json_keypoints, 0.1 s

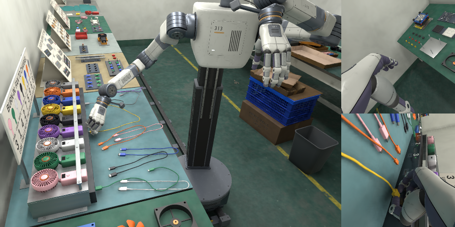R 262 -631 18, 20 -58 -79, 96 27 5, 4, tips 21 33 107, 19 59 108, 6 45 63, -10 43 56, -22 42 51. L 607 -15 498, 0 0 -100, -100 0 0, 96, tips 15 12 123, 21 -106 124, 4 -106 125, -13 -107 122, -28 -104 102. Base. Camera 1285 -321 791, -84 6 -54, 4 100 5
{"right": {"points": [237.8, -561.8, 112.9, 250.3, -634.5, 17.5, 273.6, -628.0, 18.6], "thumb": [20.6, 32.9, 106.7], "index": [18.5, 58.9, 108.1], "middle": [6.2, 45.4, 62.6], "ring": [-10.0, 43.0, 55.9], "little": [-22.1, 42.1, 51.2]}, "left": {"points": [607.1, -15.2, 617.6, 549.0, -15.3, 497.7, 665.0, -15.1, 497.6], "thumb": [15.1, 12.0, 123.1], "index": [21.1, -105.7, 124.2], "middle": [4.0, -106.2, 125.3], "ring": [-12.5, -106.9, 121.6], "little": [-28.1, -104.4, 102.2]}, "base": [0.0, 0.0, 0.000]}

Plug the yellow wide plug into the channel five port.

{"right": {"points": [237.0, -562.3, 113.5, 250.6, -634.7, 18.2, 271.8, -628.9, 19.3], "thumb": [20.6, 32.0, 106.7], "index": [18.5, 59.9, 108.1], "middle": [6.3, 45.5, 62.6], "ring": [-10.1, 43.2, 55.7], "little": [-21.5, 41.7, 51.2]}, "left": {"points": [607.0, -15.5, 617.4, 548.9, -15.6, 497.5, 664.9, -15.4, 497.3]}}
